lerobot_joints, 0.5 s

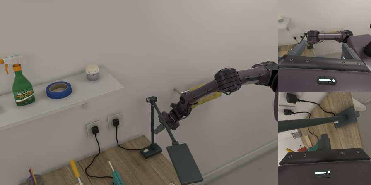R joints 106 -8 134 103 23 -30 115, 528 -510 944, 57 -36 -73, -71 24 -67, 0. L joints 107 47 -40 108 -63 52 -81, 315 18 1512, -14 -91 -38, -98 19 -10, 110. Torso joints 792. Camera 1296 703 2086, -41 -74 -53, -86 50 -3
{"right_j1.pos": 106.1, "right_j2.pos": -7.6, "right_j3.pos": 134.3, "right_j4.pos": 103.5, "right_j5.pos": 22.8, "right_j6.pos": -30.0, "right_j7.pos": 114.9, "right_grip.pos": 0, "left_j1.pos": 106.7, "left_j2.pos": 47.0, "left_j3.pos": -39.6, "left_j4.pos": 107.8, "left_j5.pos": -62.8, "left_j6.pos": 51.5, "left_j7.pos": -81.0, "left_grip.pos": 100, "t1.pos": 792.4}

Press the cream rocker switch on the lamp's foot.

{"right_j1.pos": 86.6, "right_j2.pos": -10.7, "right_j3.pos": 135.8, "right_j4.pos": 82.7, "right_j5.pos": -0.5, "right_j6.pos": -11.0, "right_j7.pos": 130.4, "right_grip.pos": 0, "left_j1.pos": 106.9, "left_j2.pos": 46.8, "left_j3.pos": -39.6, "left_j4.pos": 107.6, "left_j5.pos": -62.9, "left_j6.pos": 51.5, "left_j7.pos": -80.9, "left_grip.pos": 100, "t1.pos": 791.2}
